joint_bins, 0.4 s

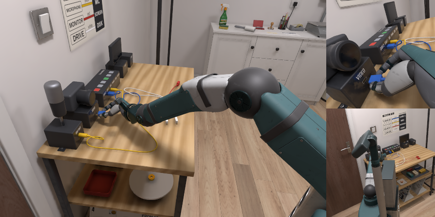R joints 89 57 74 -19 70, 105 -813 45, 57 -66 -49, -74 -67 3, 8, tips 15 31 124, 15 63 126, 7 44 65. Torso joints 480. Base. Camera 438 -185 525, -61 -57 -55, -70 71 5

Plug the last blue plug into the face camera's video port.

127 130 124 130 128 0 128 128 128 128 128 128 128 128 128 128 128 128 128
